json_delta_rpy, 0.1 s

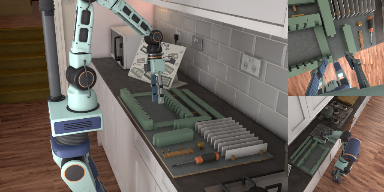R 368 -74 171, 0 -26 -97, 1 -97 26, 66. Base. Camera -135 -1335 712, 30 88 -36, 95 -32 1

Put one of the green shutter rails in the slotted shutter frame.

{"arm": {"position": {"x": 6.7, "y": -19.6, "z": -15.2}, "rotation": {"roll": 1.8, "pitch": 1.0, "yaw": 0.0}}}
